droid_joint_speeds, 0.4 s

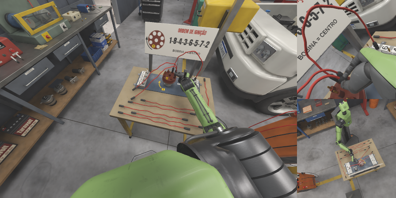R joints 8 34 93 -45 126, 618 -421 167, 89 25 -38, 17 -96 -24, 0, tips 14 35 124, 17 56 125, 7 45 62, -11 43 56. Torso joints 775. Base. Head -18 56. Camera 117 -22 698, 53 -17 -83, -31 -95 0

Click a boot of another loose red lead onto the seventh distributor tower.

[0.03, -0.04, -0.06, -0.05, 0.04, 1.00, -0.002, 0.002, 0.000, 0.000, 0.000, 0.000, 0.000, 0.000, 0.000, 0.000, 0.000, 0.000, 0.000, 0.000, 0.000, -0.002, 0.00, 0.00]
